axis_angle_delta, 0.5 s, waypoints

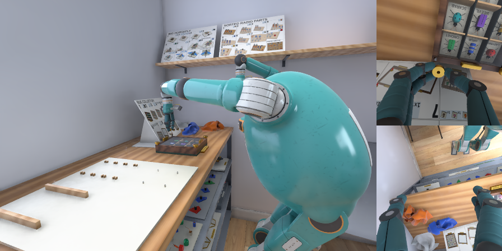R 291 -359 245, 0 0 -100, 0 100 0, 126, tips 0 -75 146, 12 74 147, -12 74 147. L 618 -48 93, -1 -1 -100, -32 95 0, 16, tips 0 17 145, 12 -16 146, -12 -15 147. Base. Camera -43 822 299, 51 -84 -17, -86 -52 -3

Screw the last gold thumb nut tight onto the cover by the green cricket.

right position: 0.0 0.0 0.0; rotation: 0.07 -0.99 -0.13 0.1
left position: 0.4 -0.7 -1.4; rotation: 0.06 -0.13 0.99 3.5; gripper: 0.1; thumb: 0.0 -1.4 -0.6; index: 0.0 1.0 -0.4; middle: 0.0 1.3 -0.5
base: 0.0 0.0 0.0
